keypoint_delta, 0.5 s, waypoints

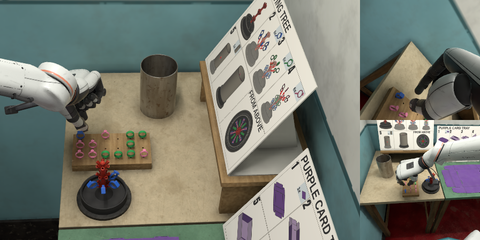R -181 1054 1084, 26 96 10, -10 -8 99, 2, tips 22 49 177, 22 83 178, 9 62 105, -14 57 94, -30 55 85. Base. Camera 1157, 4 69 72, 100 -6 0

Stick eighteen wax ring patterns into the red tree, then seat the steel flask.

R477519506519494495520493504t500500500i500501501m500500500r500500500l500500500 B500500500
